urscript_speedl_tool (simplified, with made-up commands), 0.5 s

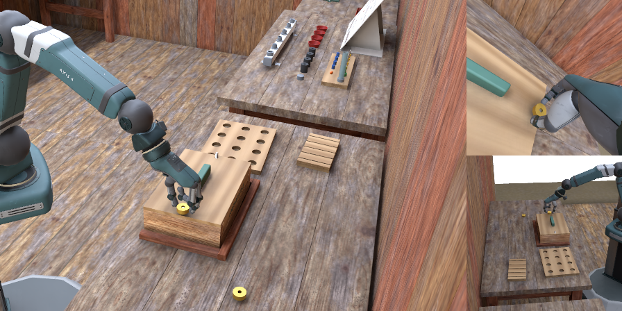R -72 753 955, 0 100 0, 89 0 -45, 19, tips 17 23 124, 15 70 125, 6 45 69. Base. Camera 858, 3 54 84, 100 -6 0

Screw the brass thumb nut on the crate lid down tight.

speedl(in_tool([0.000, 0.000, 0.000, 0.00, 0.00, 0.00]), a=5)
rq_move(245)
set_thumb([-0.033, 0.026, 0.000])
set_index([0.032, -0.025, 0.001])
set_middle([0.000, 0.000, 0.000])
set_base([0.000, 0.000, 0.000])
